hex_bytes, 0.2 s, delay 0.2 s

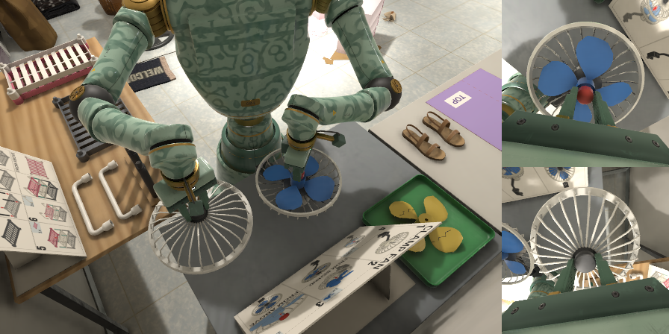R -163 627 368, 0 100 0, -79 0 -61, 36. L 79 713 522, 1 100 1, -37 1 -93, 28. Base. Camera 875, -5 79 61, 100 7 0

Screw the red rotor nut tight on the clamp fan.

800800800800800800C288008008008008008008D0800800800
